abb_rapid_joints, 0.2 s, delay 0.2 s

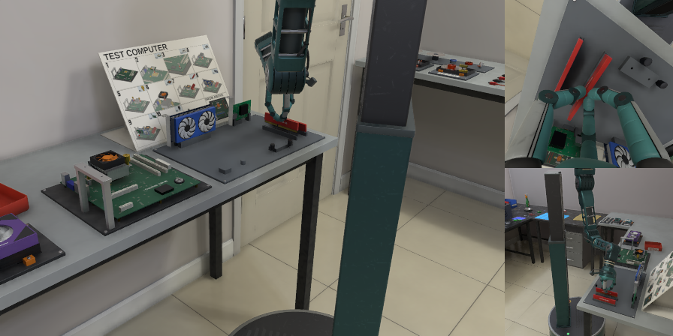R joints 69 11 89 -31 -74 -129, 180 -404 60, 0 0 -100, 47 88 0, 2, tips 0 -14 152, 6 4 150, -6 3 152. Torso joints 777. Base. Camera -83 1042 579, 21 -88 -43, -97 -25 2
MoveAbsJ [68.6,11.5,89.0,-30.7,-74.2,-128.8], vmax, fine, tool0;
g_MoveTo 2.0;
Set_thumb [0.0,-14.0,151.6];
Set_index [6.1,3.5,150.0];
Set_middle [-5.9,3.4,151.6];
Set_torso [776.7];
Set_base [0.0,0.0,0.0];

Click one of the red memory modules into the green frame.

MoveAbsJ [68.6,11.5,88.8,-30.7,-74.0,-128.8], vmax, fine, tool0;
g_MoveTo 24.2;
Set_thumb [0.0,11.1,136.1];
Set_index [-20.3,-11.5,126.8];
Set_middle [23.0,-13.6,125.6];
Set_torso [779.2];
